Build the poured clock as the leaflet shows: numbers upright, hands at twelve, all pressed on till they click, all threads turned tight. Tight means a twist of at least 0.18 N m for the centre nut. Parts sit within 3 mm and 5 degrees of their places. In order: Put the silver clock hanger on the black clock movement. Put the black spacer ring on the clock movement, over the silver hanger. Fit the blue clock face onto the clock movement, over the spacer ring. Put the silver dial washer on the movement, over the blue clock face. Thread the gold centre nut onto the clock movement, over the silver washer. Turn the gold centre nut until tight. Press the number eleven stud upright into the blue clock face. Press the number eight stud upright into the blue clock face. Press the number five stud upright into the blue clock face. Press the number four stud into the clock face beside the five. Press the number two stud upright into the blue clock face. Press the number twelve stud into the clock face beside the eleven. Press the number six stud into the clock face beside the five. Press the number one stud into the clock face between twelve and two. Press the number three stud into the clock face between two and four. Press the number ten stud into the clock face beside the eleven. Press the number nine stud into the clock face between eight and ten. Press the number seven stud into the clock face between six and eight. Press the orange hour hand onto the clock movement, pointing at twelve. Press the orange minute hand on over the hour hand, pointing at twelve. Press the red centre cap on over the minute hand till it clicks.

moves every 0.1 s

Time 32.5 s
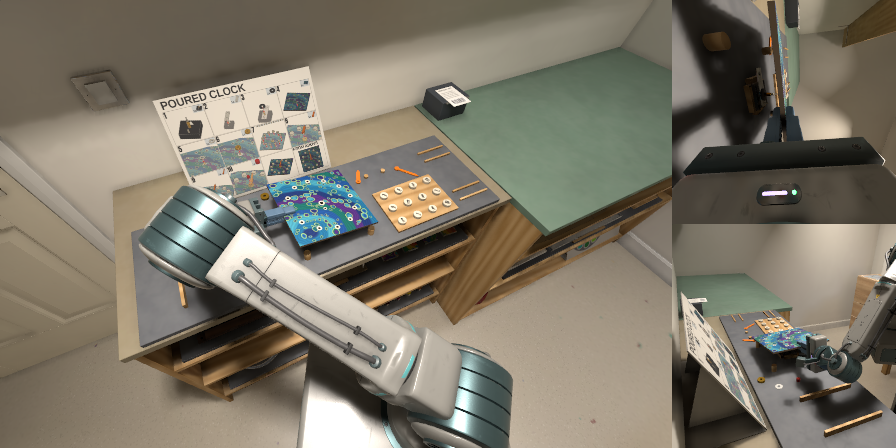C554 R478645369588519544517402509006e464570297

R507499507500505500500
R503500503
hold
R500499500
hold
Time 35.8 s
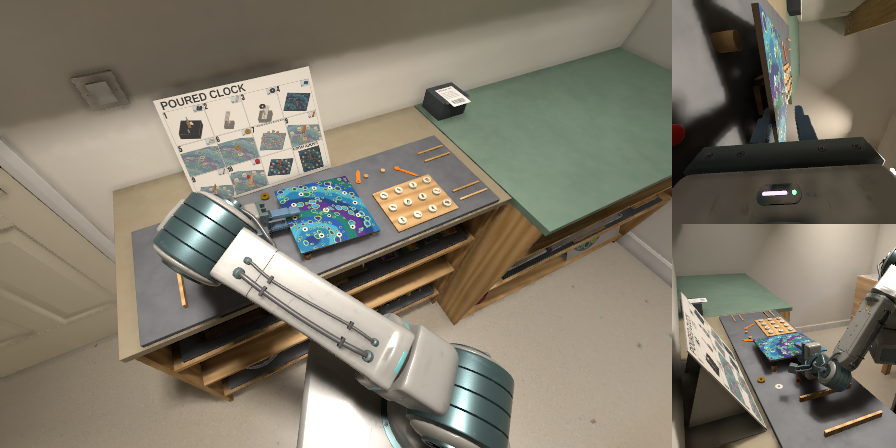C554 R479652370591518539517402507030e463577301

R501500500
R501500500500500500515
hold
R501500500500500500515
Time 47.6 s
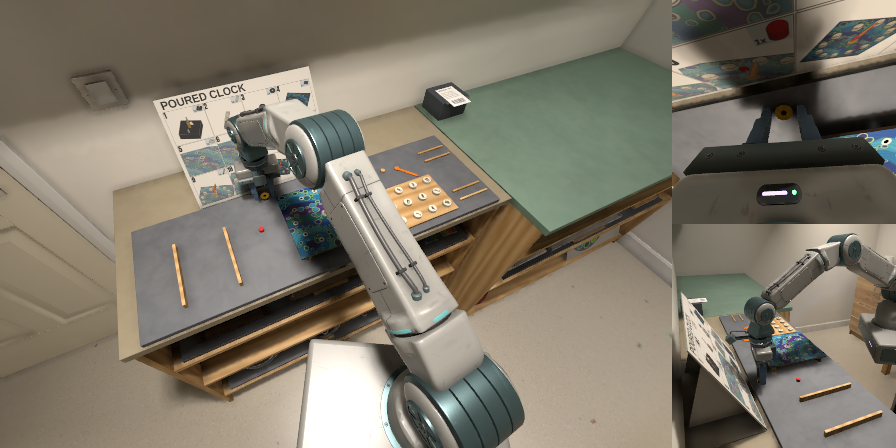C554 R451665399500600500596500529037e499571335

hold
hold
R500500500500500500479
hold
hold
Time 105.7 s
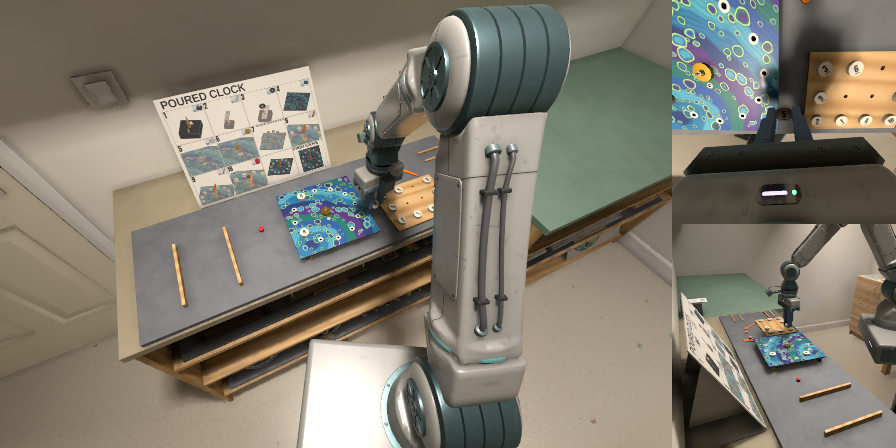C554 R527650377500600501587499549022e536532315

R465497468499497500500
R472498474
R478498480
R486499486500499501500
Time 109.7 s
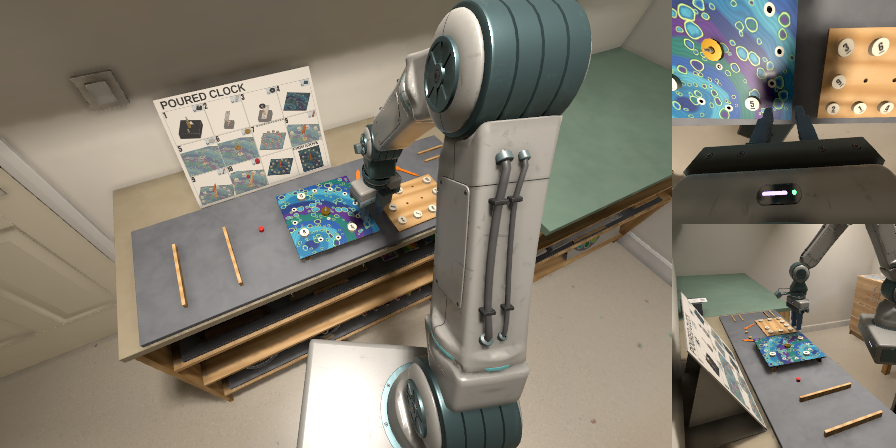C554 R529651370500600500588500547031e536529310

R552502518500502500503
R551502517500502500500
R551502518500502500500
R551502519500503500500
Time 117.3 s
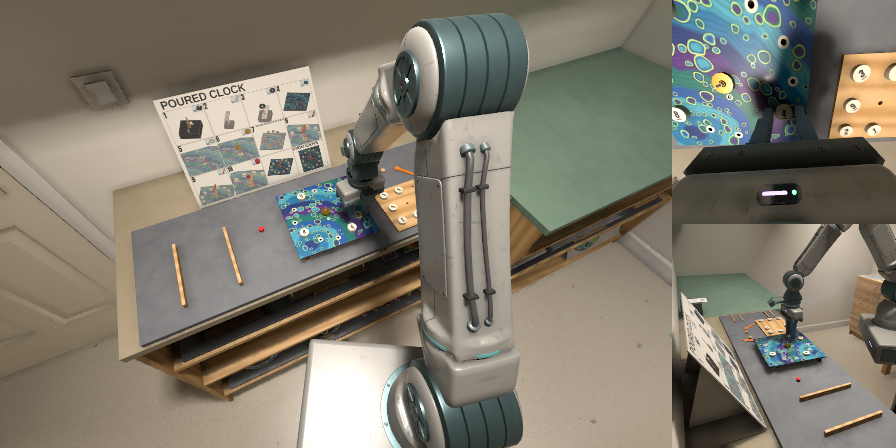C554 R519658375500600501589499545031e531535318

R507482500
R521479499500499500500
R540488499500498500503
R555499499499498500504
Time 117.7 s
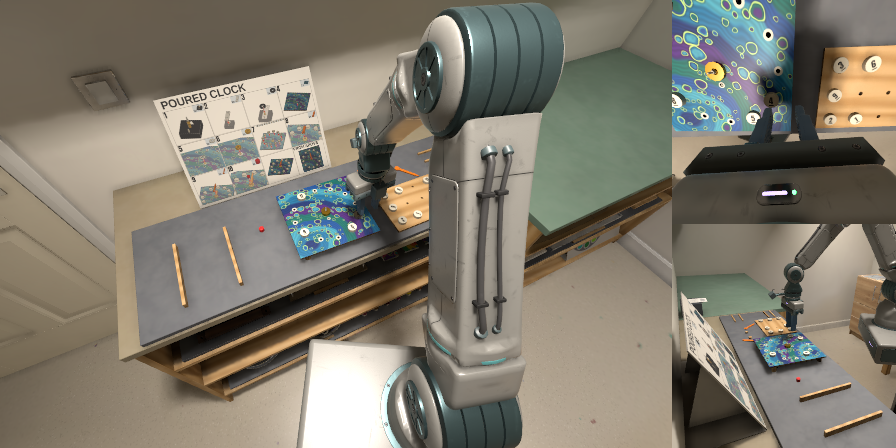C554 R527652375500600501588499547034e536532314

R560504500499498500500
R551509499499498500500
R535515499
R519515500
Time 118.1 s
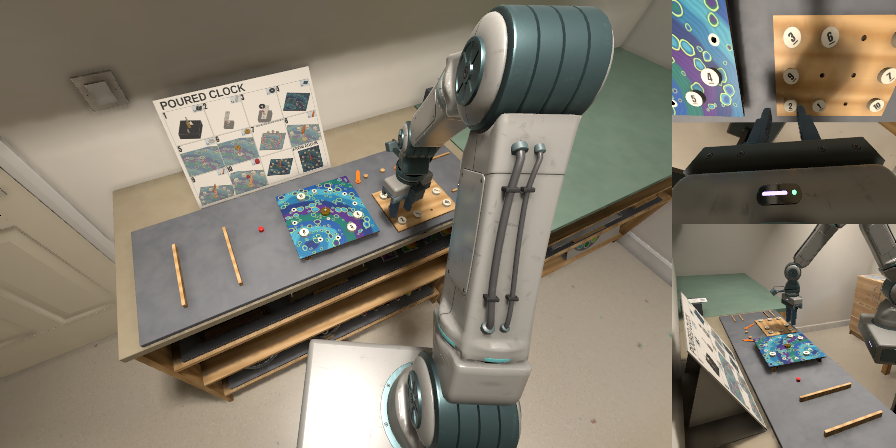C554 R546654375500600500587500549035e545533316

hold
hold
hold
R500500500
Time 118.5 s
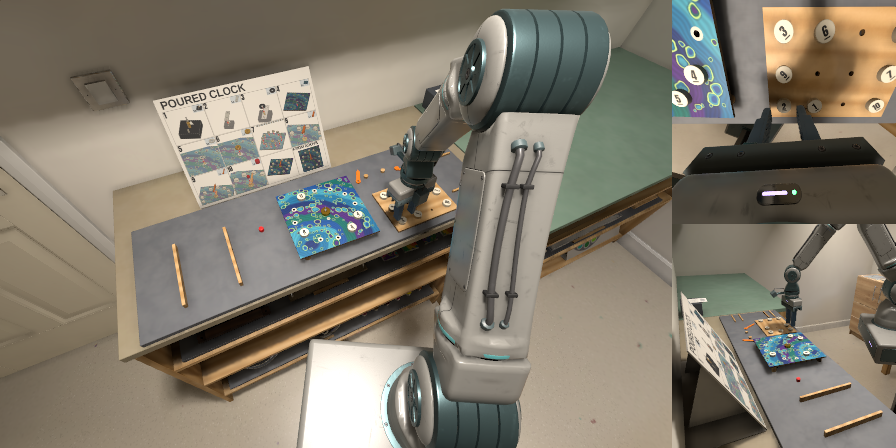C554 R549657375500600500587500549035e546534317

hold
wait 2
R500509500
R500517499
R501518499
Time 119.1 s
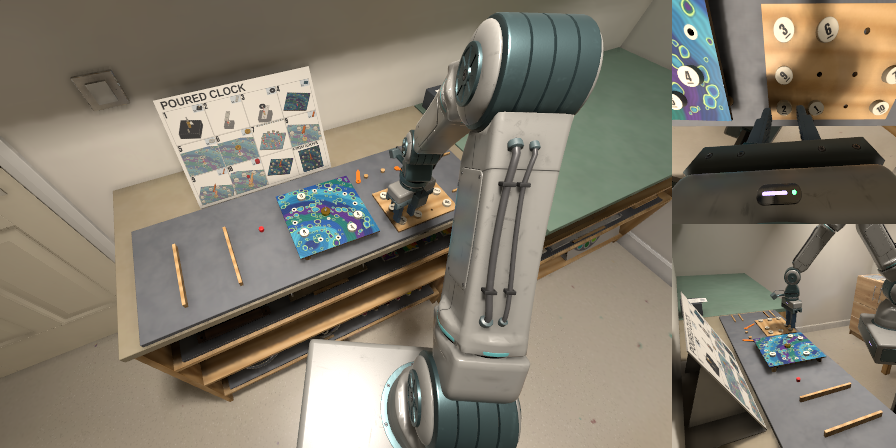C554 R549660375500600500587500549035e546535319

R501512500
R500506500
hold
hold
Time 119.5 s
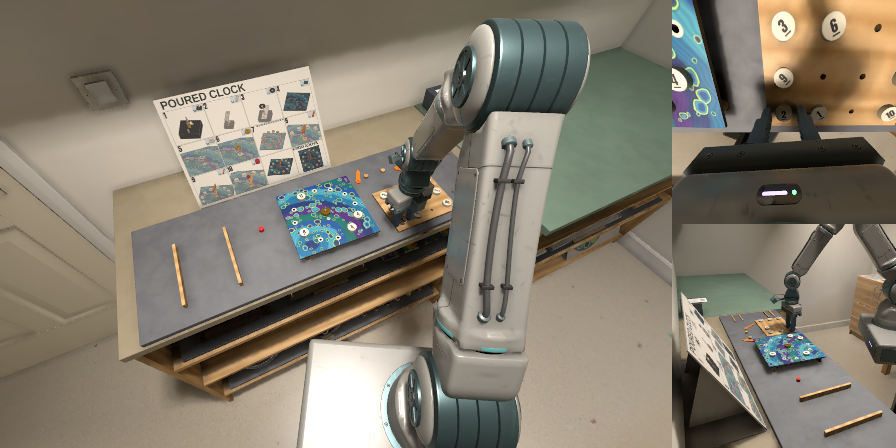C554 R549664375500600500587500549035e546537321

R500499500500500500480
hold
R500500500
hold
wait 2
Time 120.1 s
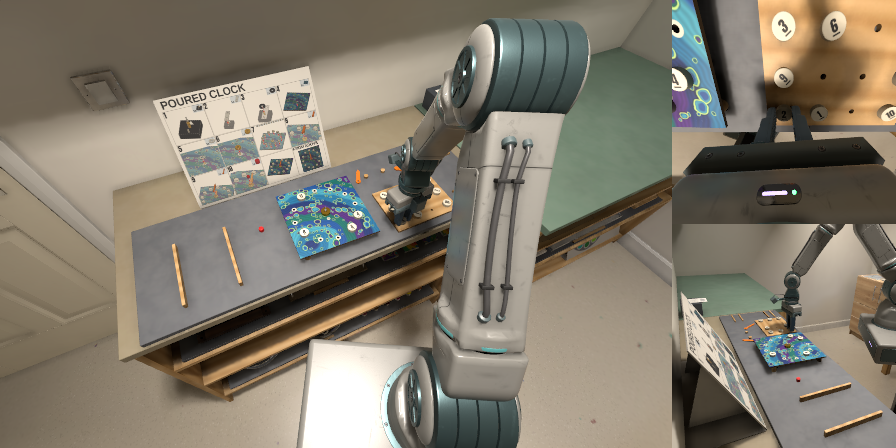C554 R549664375500600500587500549022e546537321

R500487500
R498475501
R486470507
R472475515500501500500
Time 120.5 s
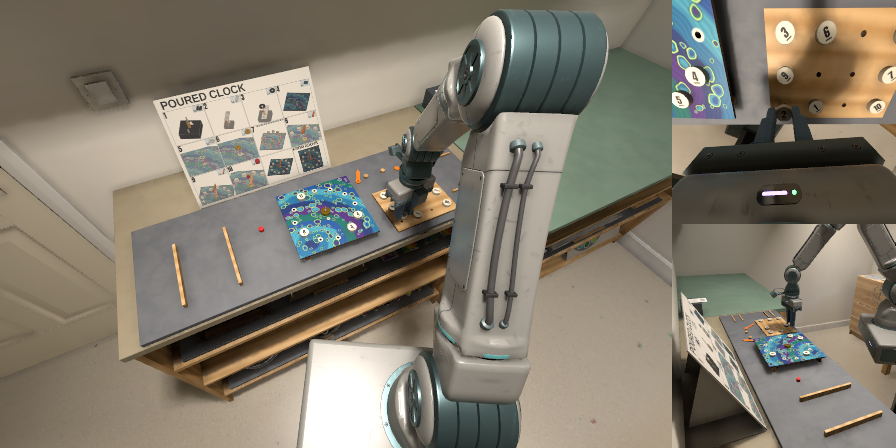C554 R547656376500600500587500549022e545534317

R461484522500502500500
R457492524500503500500
R455496524500503500500
R455496524500502500500
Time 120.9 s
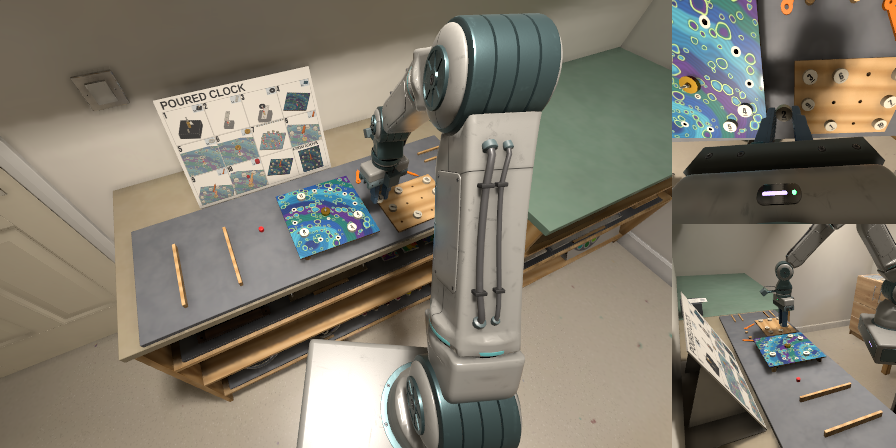C554 R533652384500600500589500546022e537536320

R458496522500502500500
R463496519500502500500
R470497516500502500500
R476498513
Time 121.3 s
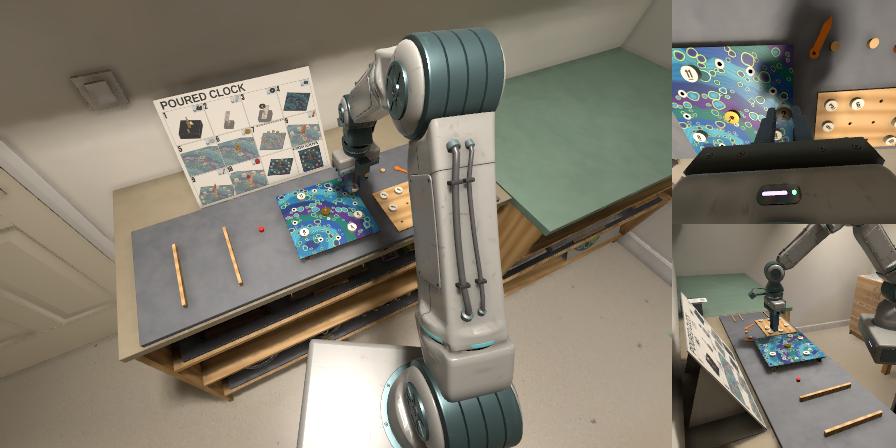C554 R515650393501600500590499543022e530541324

R485499508500501501500
R491499505501501501500
hold
hold
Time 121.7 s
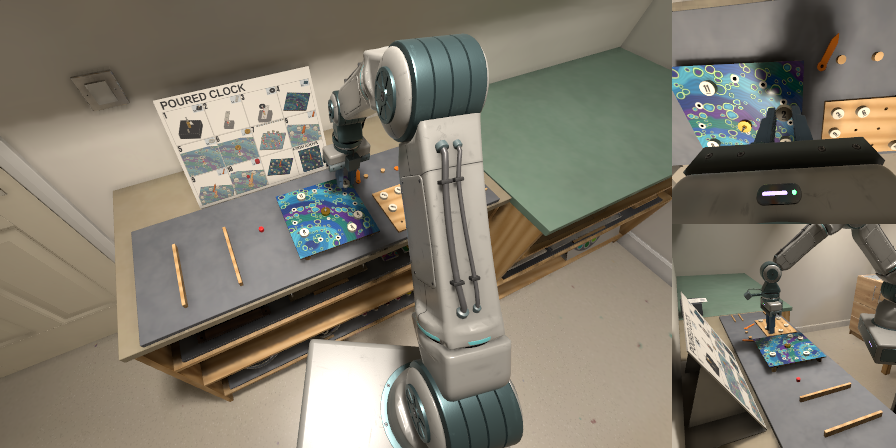C554 R510649396500600500591500542022e527542325

R500500500
hold
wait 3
R500506500500502500500
R500513499500503500500
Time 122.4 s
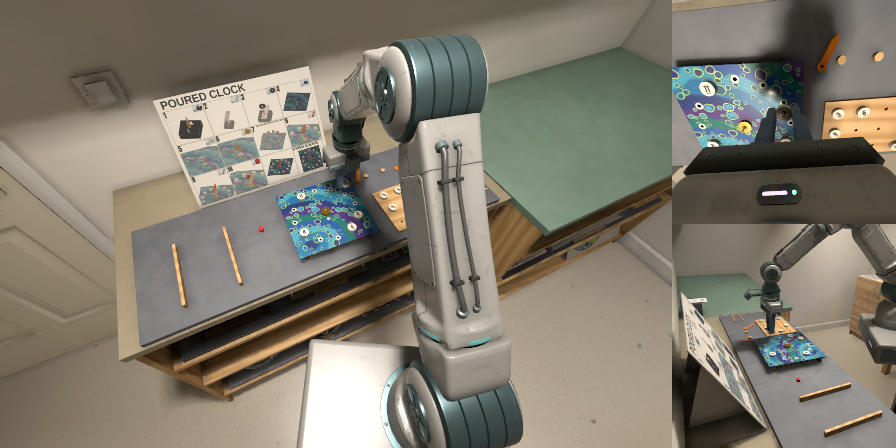C554 R510650396500600500591500541022e527543326

R500517499501503500500
R500515500
R500512500
R500511500
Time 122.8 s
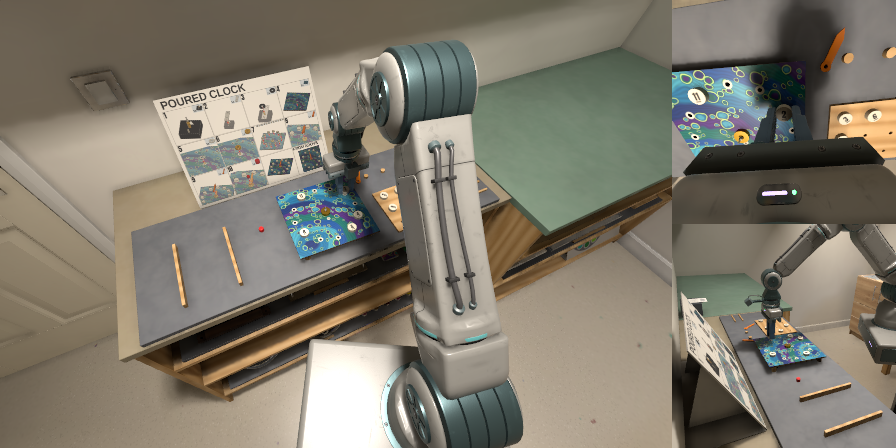C554 R510656396500600501592500539022e526545328

R500510500
R500508500
R500508500
R500510500
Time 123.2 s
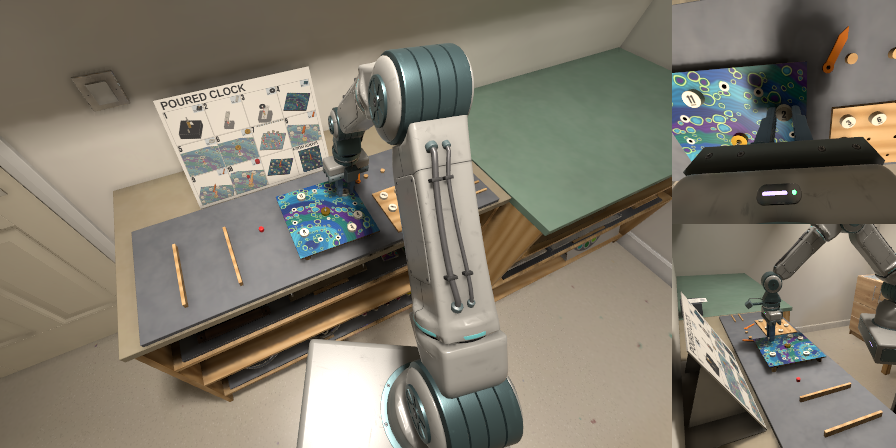C554 R510658396500600502592500539022e526546329

R500511500
R500509500
R500504500499500500500
R500498500
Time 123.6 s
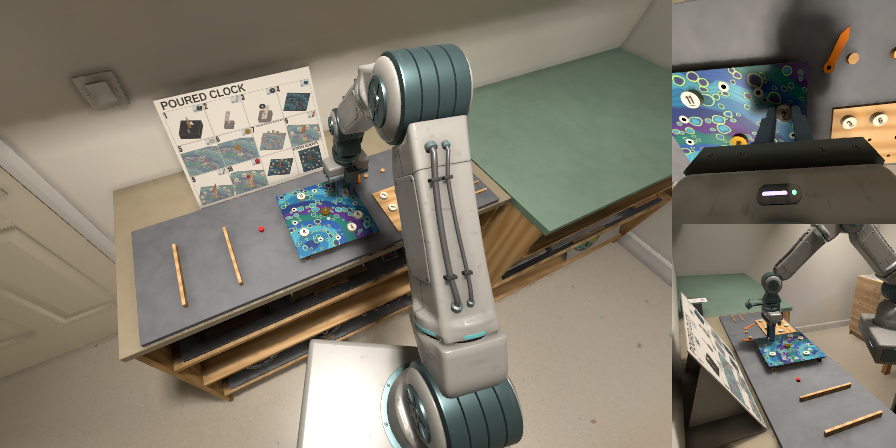C554 R510659396500600501592500539022e526546329

R500497500499500500504
hold
hold
hold
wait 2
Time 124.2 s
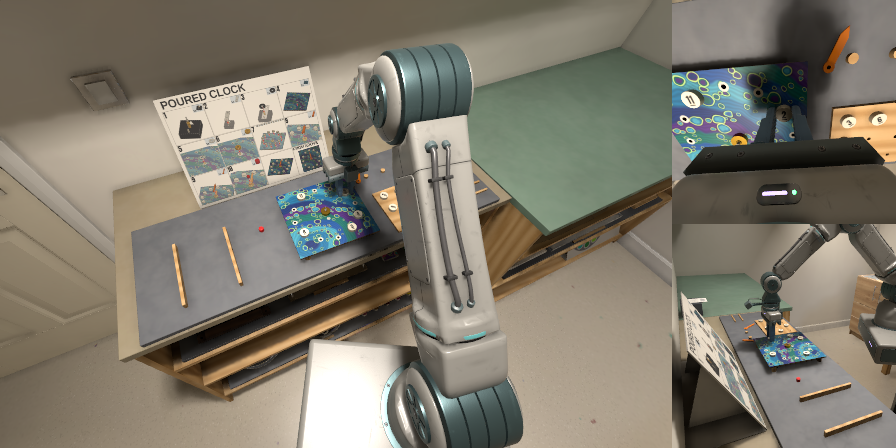C554 R510658396500600501592500539022e526546329

R500499500500500501510
R500499500500500501509
hold
R500500499500500500500
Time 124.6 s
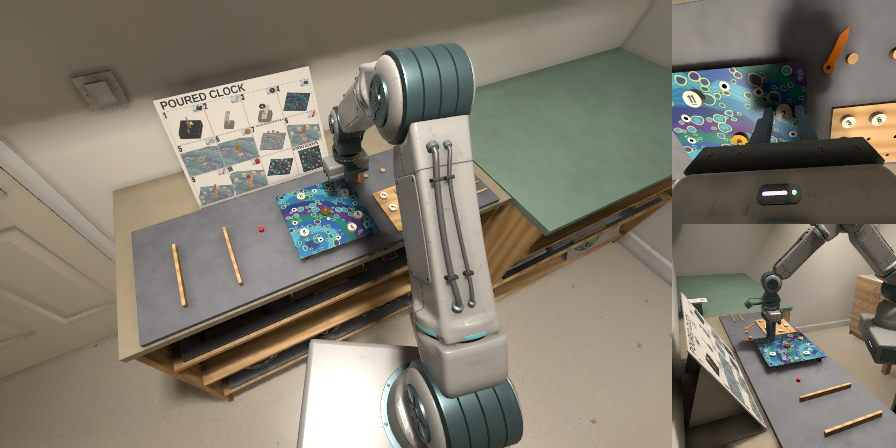C554 R510658396500600501592500539031e526546329

R502493500
R506482502
R519478506e508492494
R538487510e515497500
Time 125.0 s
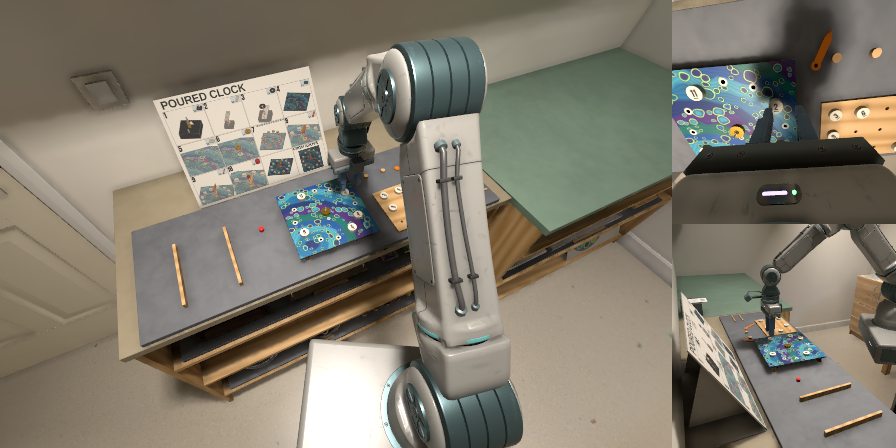C554 R515652397500600501592500539031e528543327

R551496515499499500500
R556501516
R556502515500499500503
R556502515
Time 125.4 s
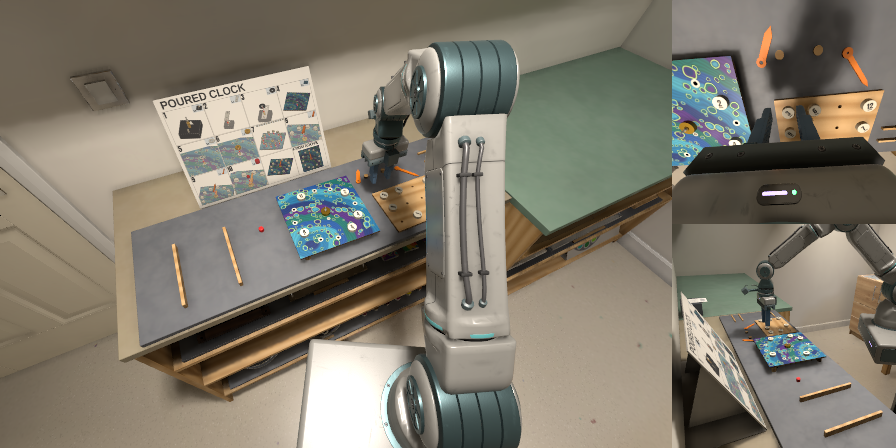C554 R538652403500600500592500540034e538545330

R556502515
R555502516500499500500
R555503515
R555503515
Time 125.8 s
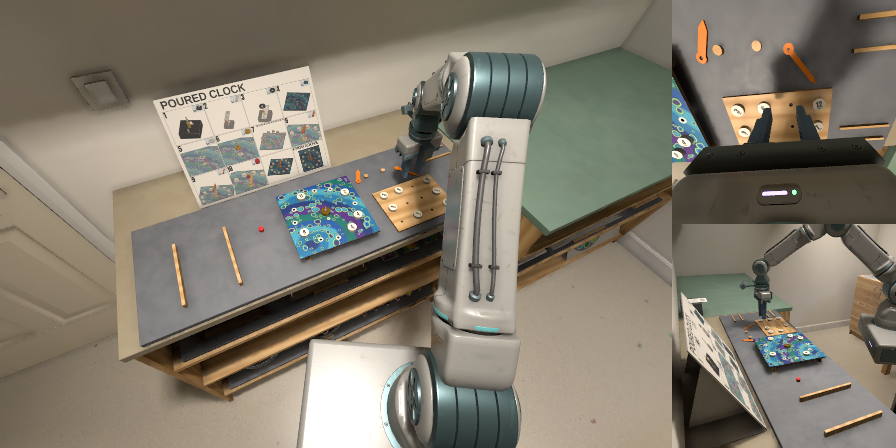C554 R561653410500600500591500541034e550550334

R547507513
R533513509500499499500
R518514505
hold
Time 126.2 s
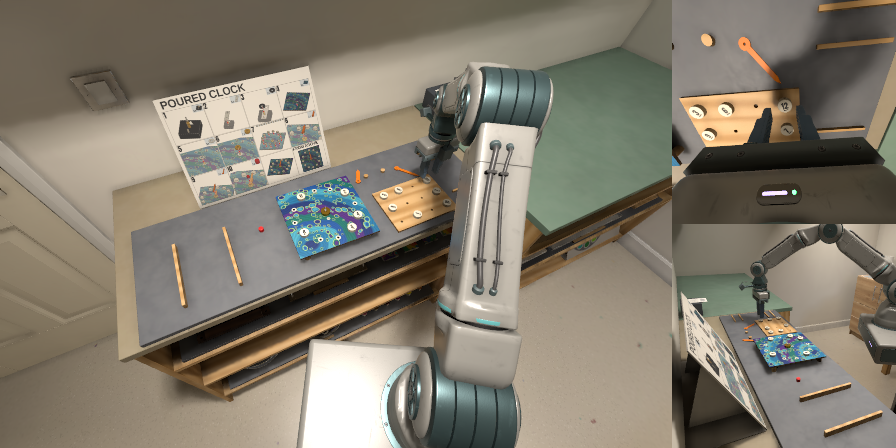C554 R573657413500600500591500542034e557556338

hold
hold
R500500500
hold
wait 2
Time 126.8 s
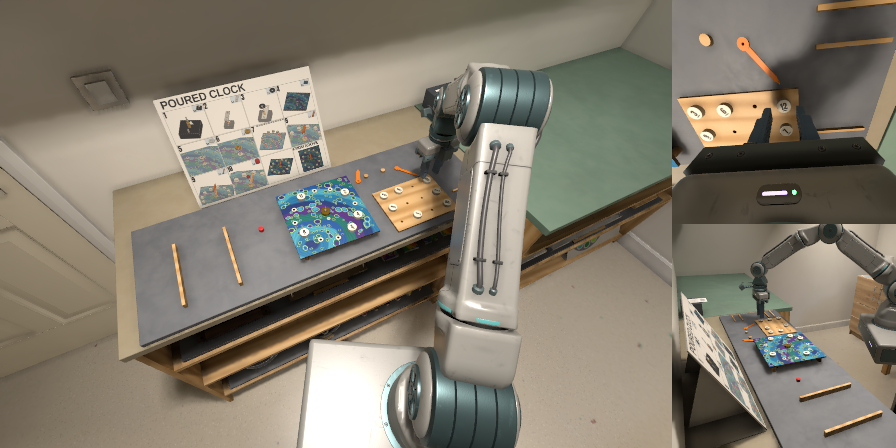C554 R573657413500600500591500542034e557557338

R500509500
R500517501
R500518500
R500512500
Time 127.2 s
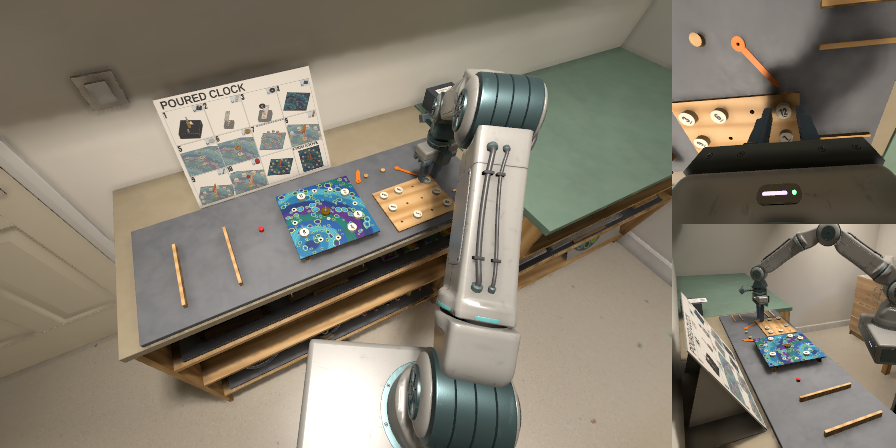C554 R573662413500600500591500542034e557559339

hold
hold
hold
R500500500500501500481
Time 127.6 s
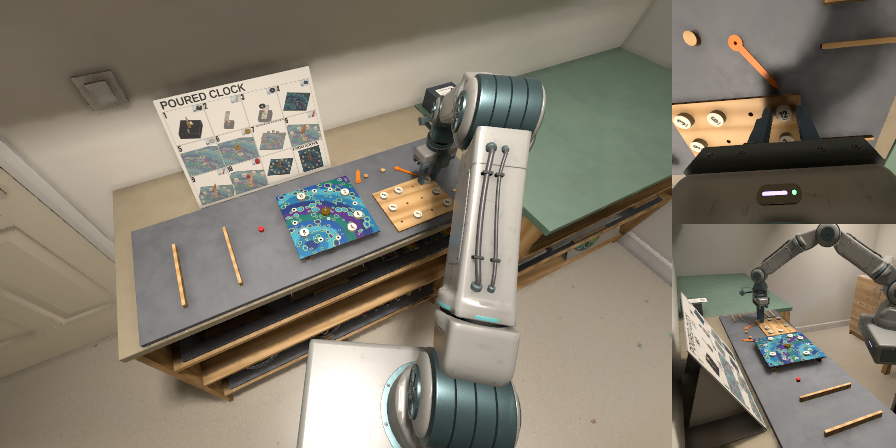C554 R573664413500600500591500542034e558560340

hold
hold
hold
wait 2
R500486500500500500504
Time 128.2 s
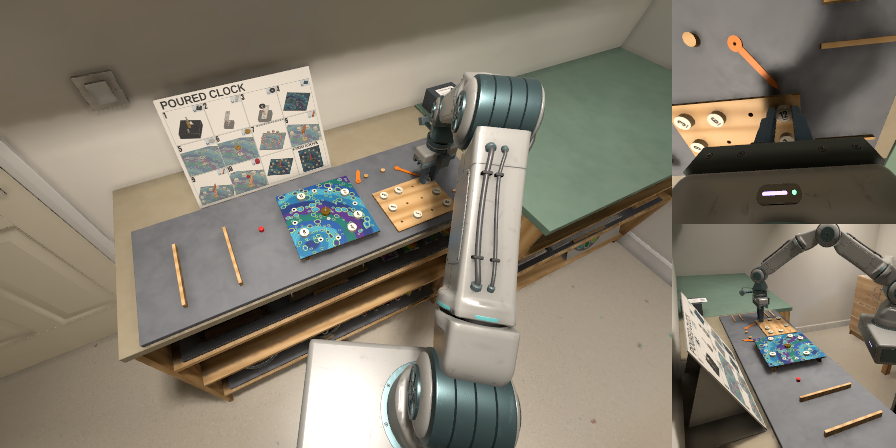C554 R573664413500600500591500541022e558560340

R498472500
R484466497
R467471494500502500500
R452482492500503500500
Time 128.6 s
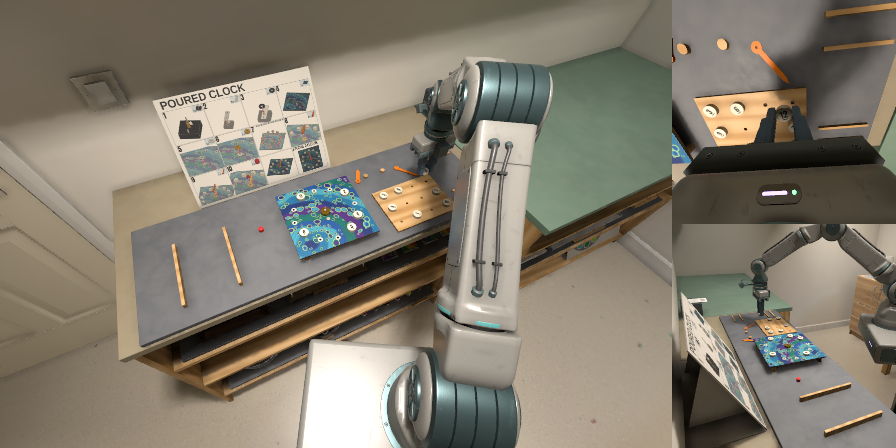C554 R567652412500600501592499540022e553553336

R446492490499504500500
R443499490499504500500
R442499491500504500500
R442499490500503500500
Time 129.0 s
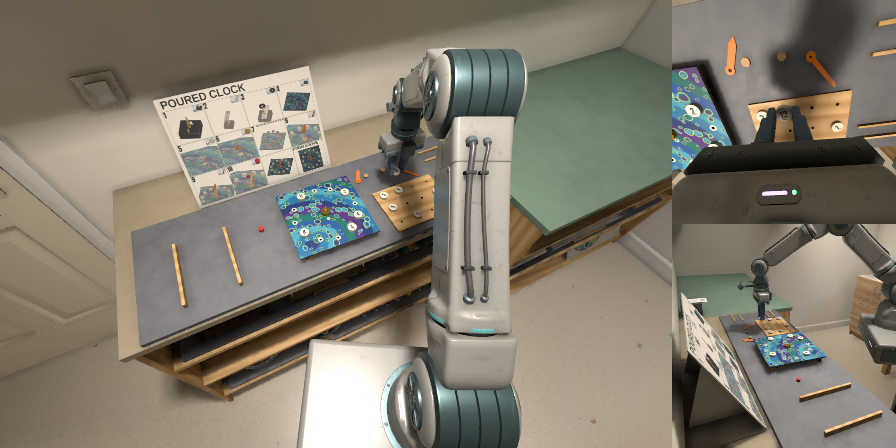C554 R547650409501600500594499535022e542548333

R443499489500503501500
R443499490500504501500
R442499490500504500500
R442498490500504500500
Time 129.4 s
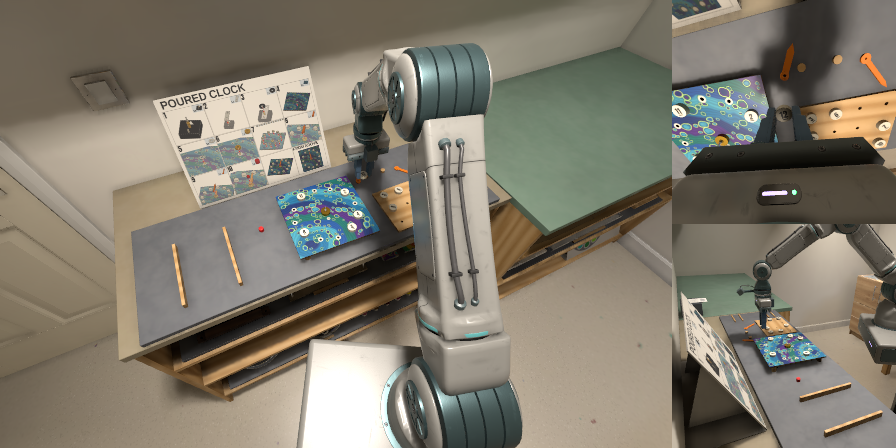C554 R520650404500600500596500530022e530546330

R443498490500503500500
R447499490500503500500
R453500491500503500500
R462500493500503500500
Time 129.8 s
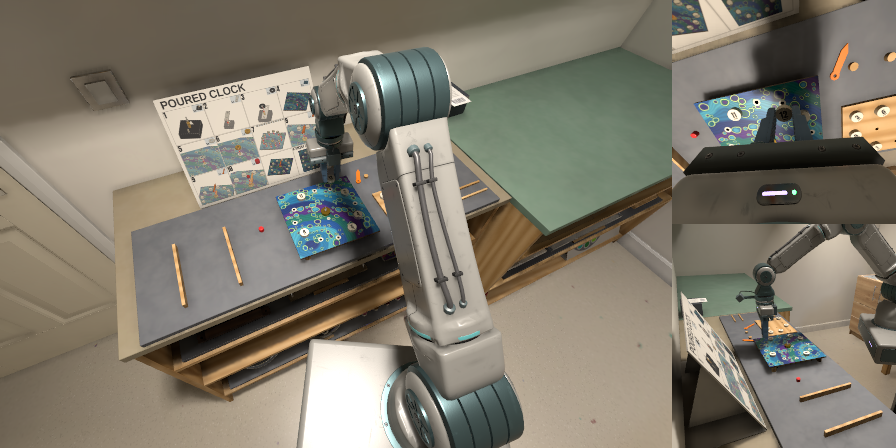C554 R498649400500600500597500525022e520547328

R471499495
R481499497
R489499498500501501500
R495500499
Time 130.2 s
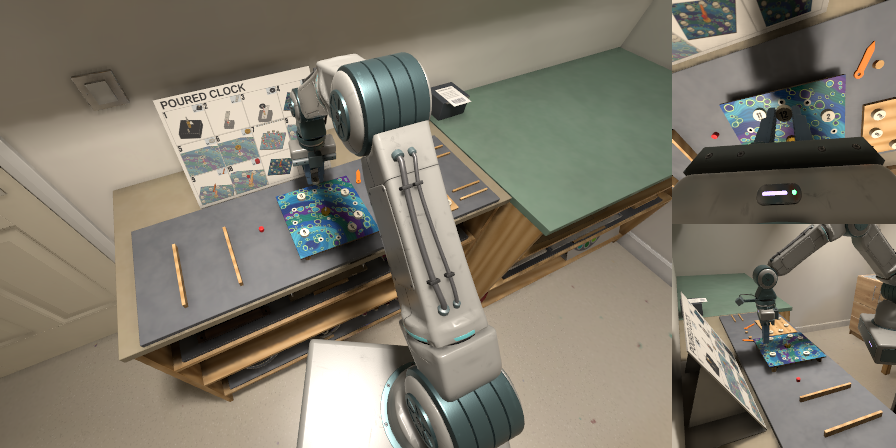C554 R489649399500600500597500524022e515548327

R498500500500500500500
hold
hold
hold
hold
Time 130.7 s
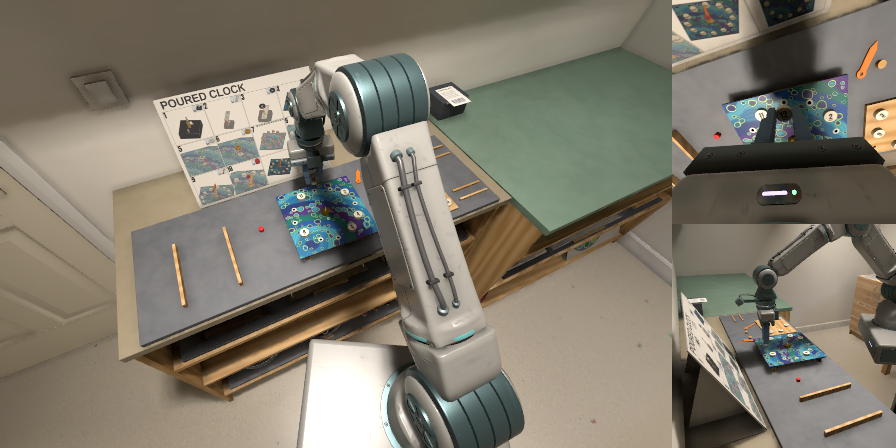C554 R488649399500600500597500523022e515548327

hold
R500506499500502500500
R500512499501504500500
R500516499
R501515500
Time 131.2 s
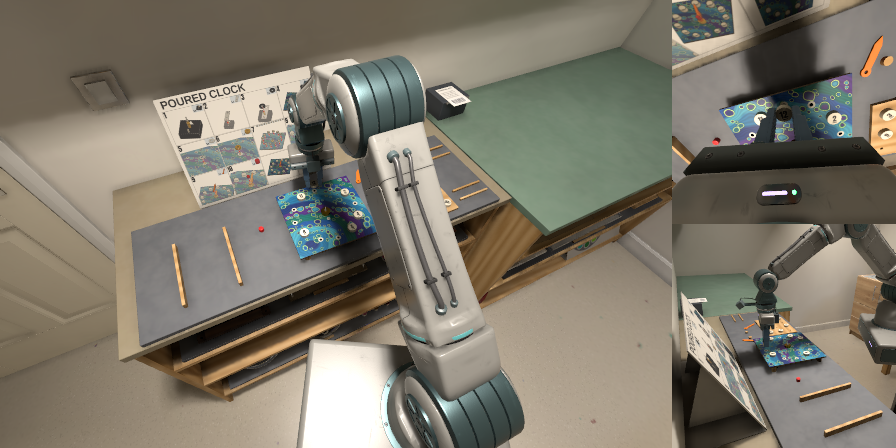C554 R488652399500600501598500520022e514550328

R501513500
R500511500
R500509500
R500508500
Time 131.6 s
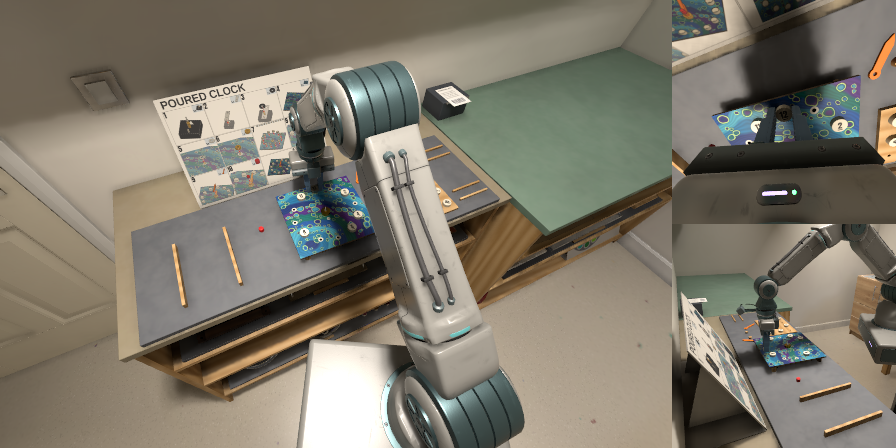C554 R488658399500600501598500520022e513552330

R501508500
R501510500
hold
hold
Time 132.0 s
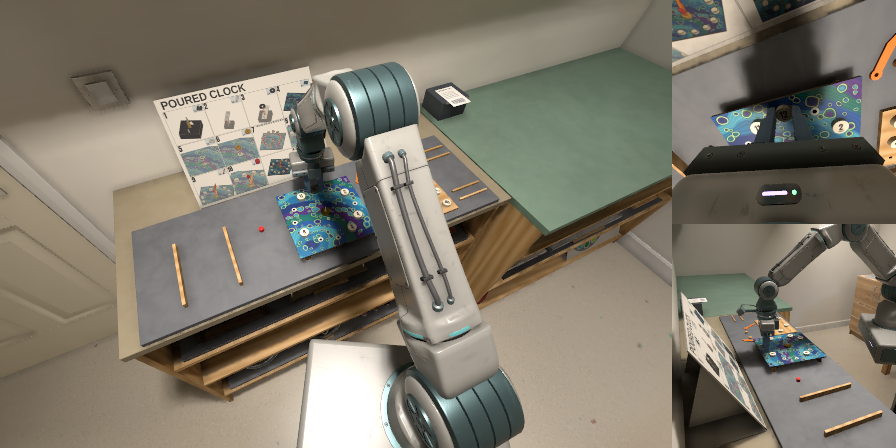C554 R488658399500600501598500520022e513552330

R501504500
R501499500
R501498500
hold
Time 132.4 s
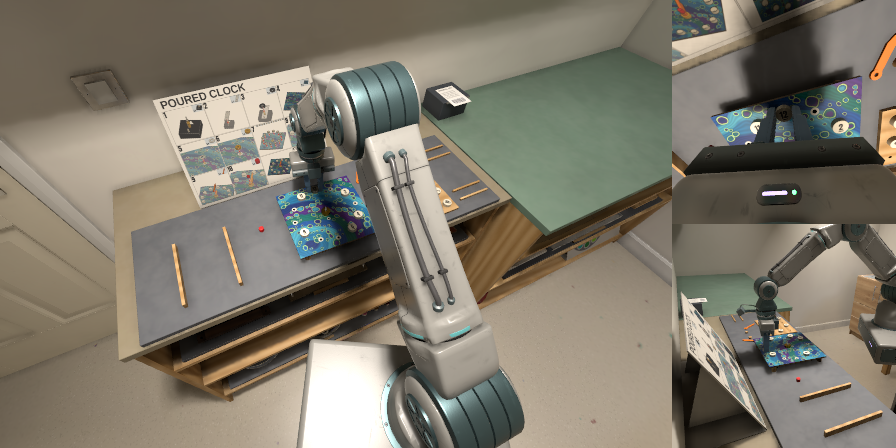C554 R488658399500600501598500520022e514552330

hold
R500498500500500500510
R500498500500500500509
hold
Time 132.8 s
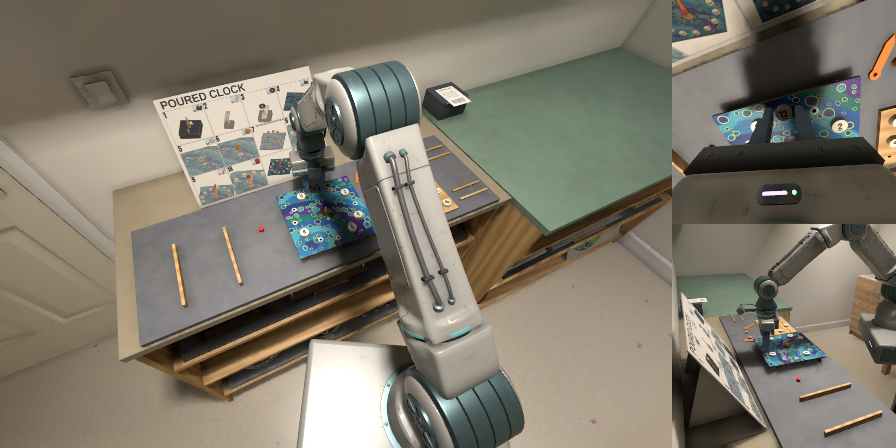C554 R488658399500600501598500520031e514552330

hold
R502494500
R506483500
R519479501500498500500
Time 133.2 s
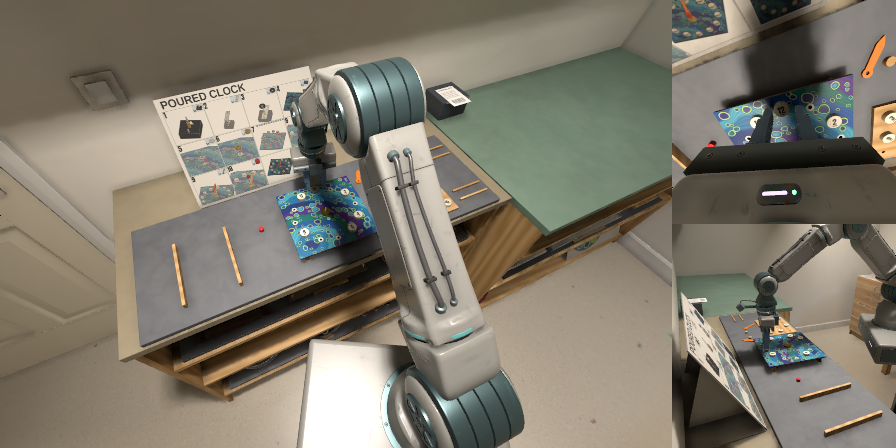C554 R490653399500600501598500520031e515550329

R537486503500496500500
R550496503499495500500
R555501504499494500500
R555502504500494500503
